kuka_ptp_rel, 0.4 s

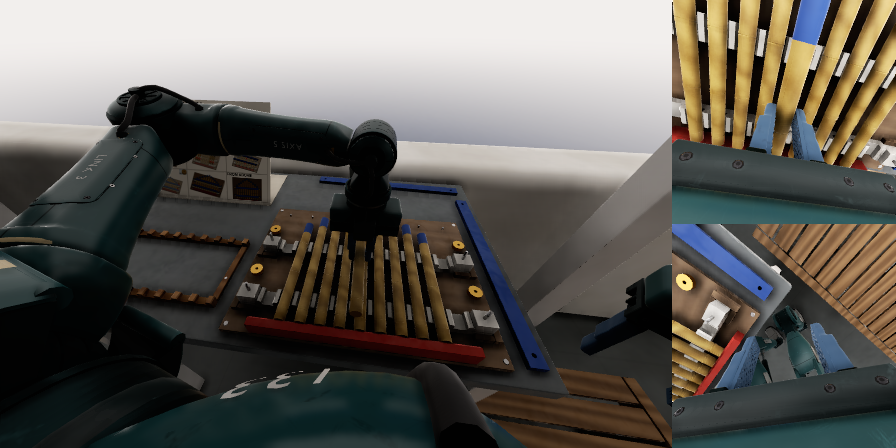R joints 97 71 -78 136 -75 100 91, 305 -250 138, 0 1 -100, -41 -91 -1, 61. L joints 101 33 -95 113 -81 88 94, 390 95 92, -1 1 -100, 25 -97 -1, 20. Torso joints 302. Base. Head 22 42. Camera 107 31 425, 69 28 -67, 37 -93 0

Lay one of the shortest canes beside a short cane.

R: PTP_REL {A1 0.03, A2 -0.02, A3 0.03, A4 -0.03, A5 0.05, A6 0.04, A7 0.00}
L: PTP_REL {A1 -0.76, A2 -20.97, A3 0.00, A4 -20.12, A5 1.07, A6 -0.63, A7 0.74}
L: GRIP(0.0)
